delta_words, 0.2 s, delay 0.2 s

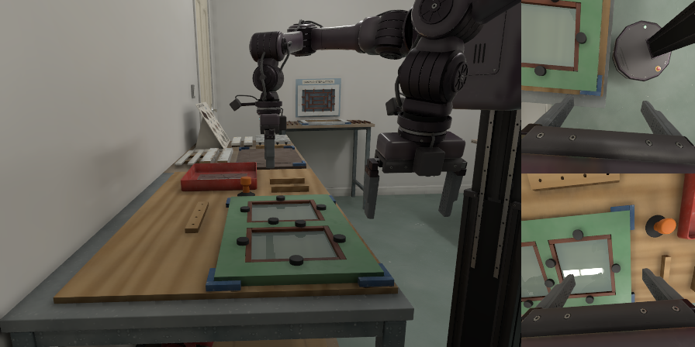R 19 178 920, -1 100 0, -2 0 100, 110. L 230 187 529, 0 98 20, 100 0 2, 110. Camera 330, 0 23 97, 100 2 0

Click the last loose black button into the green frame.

R right 27 up 28 away 29 tipaway 0 L right 0
